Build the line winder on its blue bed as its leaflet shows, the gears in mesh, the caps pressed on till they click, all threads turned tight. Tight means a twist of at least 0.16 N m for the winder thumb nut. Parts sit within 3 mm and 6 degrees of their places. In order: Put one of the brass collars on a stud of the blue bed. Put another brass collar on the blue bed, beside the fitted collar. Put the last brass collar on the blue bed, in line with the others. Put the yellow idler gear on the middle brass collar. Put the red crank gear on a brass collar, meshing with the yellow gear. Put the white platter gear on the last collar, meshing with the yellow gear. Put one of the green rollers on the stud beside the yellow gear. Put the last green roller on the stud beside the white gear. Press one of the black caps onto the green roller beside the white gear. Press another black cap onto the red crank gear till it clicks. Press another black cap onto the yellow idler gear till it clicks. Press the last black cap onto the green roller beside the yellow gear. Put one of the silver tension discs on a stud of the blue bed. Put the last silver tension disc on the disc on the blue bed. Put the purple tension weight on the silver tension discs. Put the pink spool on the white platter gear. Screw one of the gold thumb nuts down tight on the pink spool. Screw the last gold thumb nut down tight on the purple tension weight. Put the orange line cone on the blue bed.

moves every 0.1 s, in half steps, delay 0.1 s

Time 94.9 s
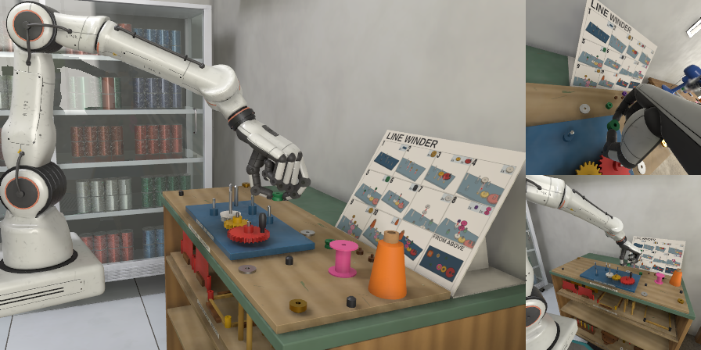C512 R508573520501600499595499469009t524546654i525588656m509564589r486561579l469560572e376479516

R484522571
R489526549
R493528529
R497520512
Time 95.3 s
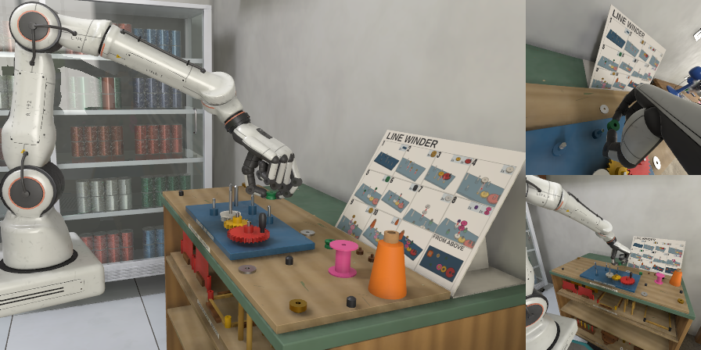C512 R505577533500600500595500469009t524546654i525588656m509564589r486561579l469560572e378479517

R499510504
R498500499500500500500
hold
hold
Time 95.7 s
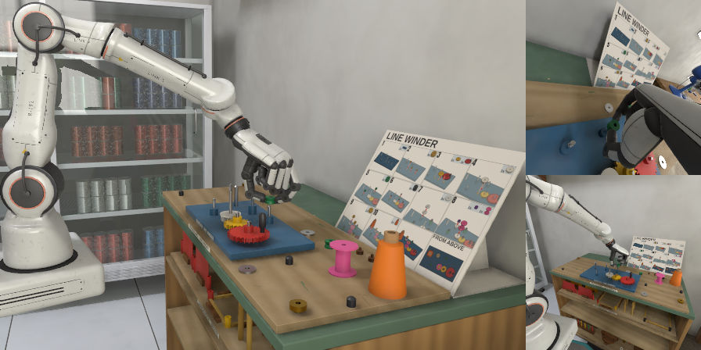C512 R505580534500600500595500469009t524546654i525588656m509564589r486561579l469560572e378479517

R498502499
R497506501
R497510501
R498510499
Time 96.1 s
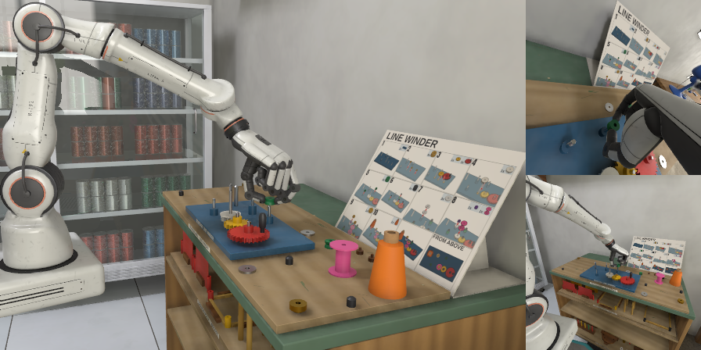C512 R505581534500600500595500469009t524546654i525588656m509564589r486561579l469560572e378479517

R498510499
R498510499
R498512499
R498516499
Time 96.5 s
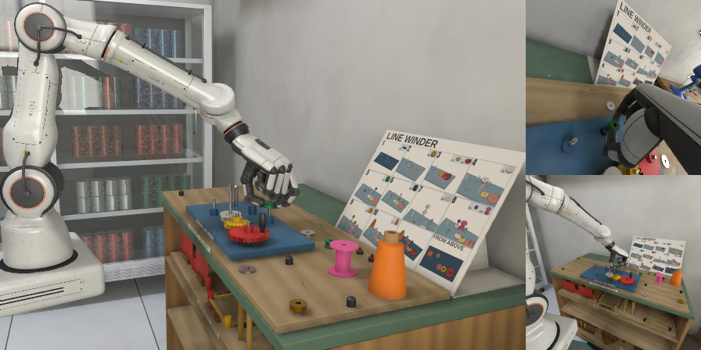C512 R505583534500600500595500469009t524546654i525588656m509564589r486561579l469560572e379479517

R498520499
R500518500
R500514500
R500510500t502505498
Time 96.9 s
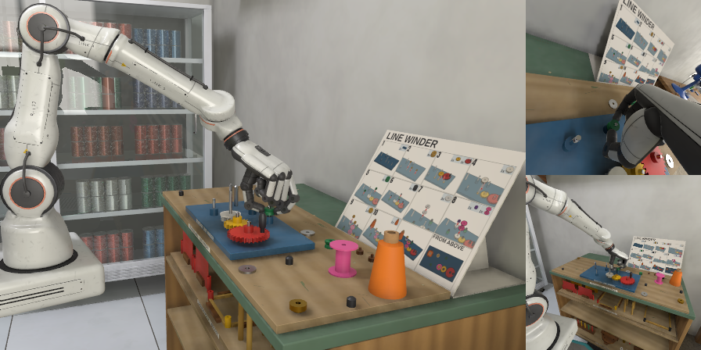C512 R505587534500600500595500469009t524546654i525587656m509564589r486561579l469560572e381479518

R498506499
hold
hold
hold
